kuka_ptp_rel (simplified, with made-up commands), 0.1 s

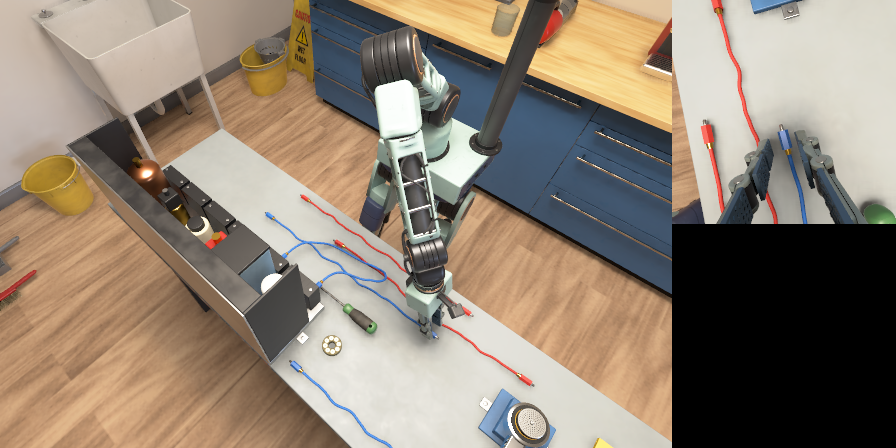R joints -4 42 34 117 -25 22 -37, 393 303 50, 0 26 -97, 100 1 0, 32. Torso joints 430. Base. Camera 791 365 976, -42 -39 -82, -66 75 -2

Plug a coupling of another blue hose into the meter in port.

PTP_REL {A1 -0.47, A2 1.11, A3 -0.66, A4 -0.38, A5 -0.58, A6 -0.60, A7 -0.18}
